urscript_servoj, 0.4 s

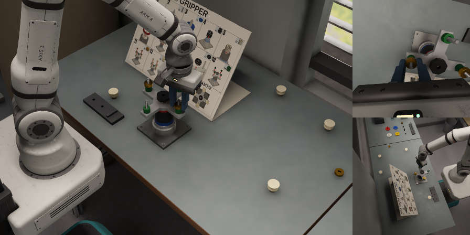R joints 27 9 129 0 43 138, 393 -167 152, -1 1 -100, -26 97 1, 24. Torso joints 517. Base. Camera -301 -833 1068, 50 49 -71, 70 -72 0
servoj([0.4670, 0.1593, 2.2517, 0.0037, 0.7445, 2.4132])
rq_move(199)
set_torso([0.517])
set_base([0.000, 0.000, 0.0000])

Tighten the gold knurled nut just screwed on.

servoj([0.4667, 0.1603, 2.2503, 0.0032, 0.7446, 2.4139])
rq_move(164)
set_base([0.000, 0.000, -0.0001])
